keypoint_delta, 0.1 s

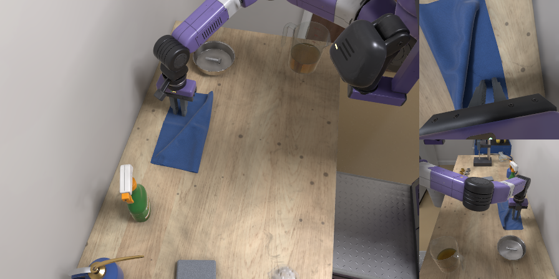R -107 936 678, 0 100 0, -96 0 27, 18. Camera 950, -1 86 52, 100 1 0

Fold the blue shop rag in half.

R501500500496501501505501498
